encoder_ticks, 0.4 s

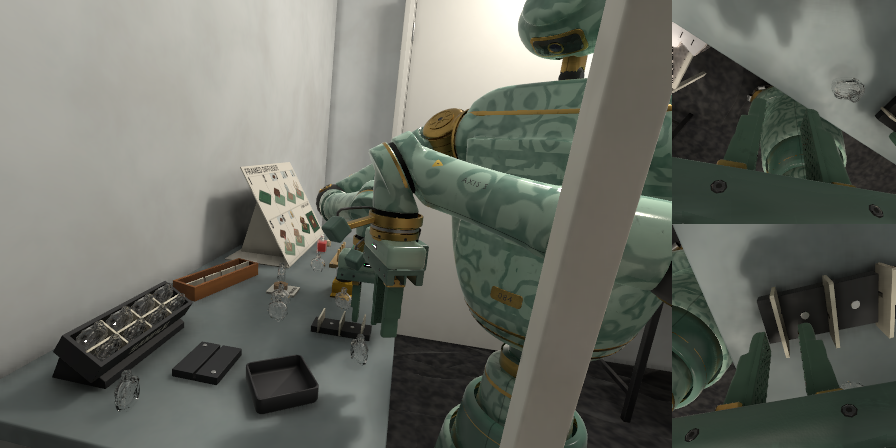R joints 50 41 -66 127 101 -127 75, 347 -155 34, 0 0 -100, 70 -71 0, 24. L joints 78 10 -77 94 114 -125 100, 440 -9 111, 0 0 -100, -41 -91 0, 30. Torso joints 320. Base. Camera 774 332 343, -56 -80 -21, -82 56 8
2621,2510,1295,3489,3199,603,2906,24,2932,2161,1171,3119,3350,628,3186,30,320,0,0,2048

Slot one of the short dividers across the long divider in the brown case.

2613,2509,1297,3484,3187,608,2896,24,2932,2161,1171,3119,3350,628,3186,30,320,0,0,2048
